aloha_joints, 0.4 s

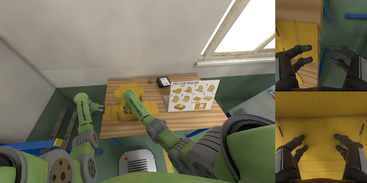R joints -26 5 38 46 35 -108 -30, 495 4 18, 0 0 -100, 0 100 0, 78, tips 18 -51 147, 18 43 147, -18 51 146, -18 -49 147. L joints 19 3 34 57 53 -121 -66, 502 289 34, 0 -21 -98, -1 98 -21, 44, tips 19 30 131, 18 -30 130, -18 -30 131, -18 30 131. Torso joints 807. Base. Head -7 53. Camera 104 -9 826, 60 -7 -80, -12 -99 0
[0.331, 0.056, 0.594, 0.993, 0.931, -2.119, -1.146, 0.35, 0.019, 0.030, 0.131, 0.018, -0.030, 0.130, -0.018, -0.030, 0.131, -0.018, 0.030, 0.131, -0.453, 0.085, 0.669, 0.807, 0.604, -1.891, -0.517, 0.62, 0.018, -0.051, 0.147, 0.018, 0.043, 0.147, -0.018, 0.051, 0.146, -0.018, -0.049, 0.147, 0.807, 0.000, 0.000, 0.000, -0.124, 0.921]

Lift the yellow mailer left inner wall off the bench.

[0.334, 0.071, 0.585, 0.981, 0.926, -2.115, -1.153, 0.35, 0.019, 0.029, 0.130, 0.018, -0.030, 0.130, -0.018, -0.030, 0.131, -0.018, 0.030, 0.131, -0.451, 0.106, 0.627, 0.784, 0.590, -1.840, -0.543, 0.80, 0.018, -0.051, 0.147, 0.018, 0.066, 0.146, -0.018, 0.051, 0.146, -0.018, -0.041, 0.148, 0.806, 0.000, 0.000, 0.000, -0.123, 0.921]
